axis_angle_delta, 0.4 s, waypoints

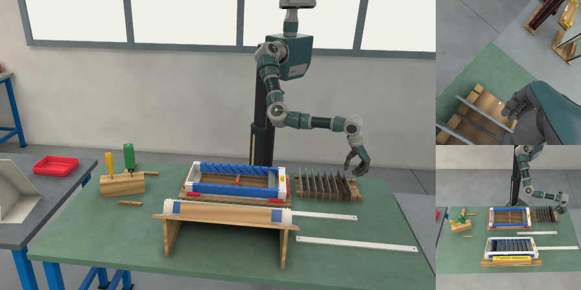R 598 -132 110, -24 -24 -94, 67 66 -34, 22, tips 13 22 124, 21 59 125, 4 60 126, -12 68 121, -28 70 109. Base. Camera 1385 -1489 926, -71 55 -43, 61 79 0

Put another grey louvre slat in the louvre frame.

position: 0.1 0.3 -6.7; rotation: -0.55 -0.19 0.81 0.6; gripper: 2.2; thumb: 0.0 0.0 0.0; middle: -0.1 0.0 -0.1; ring: 0.0 0.0 0.0; little: 0.0 0.0 0.0
base: 0.0 0.0 0.0
